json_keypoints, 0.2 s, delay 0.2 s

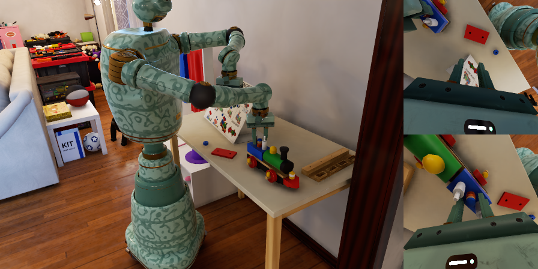R 527 -41 115, 0 0 -100, -96 -26 0, 34. L 381 59 241, 0 0 -100, -99 17 0, 32. Base. Camera 657 -1221 711, -28 86 -43, 96 28 -6
{"right": {"points": [527.1, -40.9, 235.5, 553.5, -33.6, 115.5, 501.0, -48.0, 115.4]}, "left": {"points": [381.1, 58.6, 360.8, 355.2, 63.4, 240.9, 406.4, 54.4, 240.8]}, "base": [0.0, 0.0, 0.000]}

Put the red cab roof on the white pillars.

{"right": {"points": [510.2, -55.2, 282.2, 535.3, -44.9, 162.2, 483.1, -60.3, 162.3]}, "left": {"points": [380.8, 58.6, 361.1, 355.0, 63.4, 241.2, 406.2, 54.4, 241.1]}, "base": [-0.1, 0.1, 0.000]}
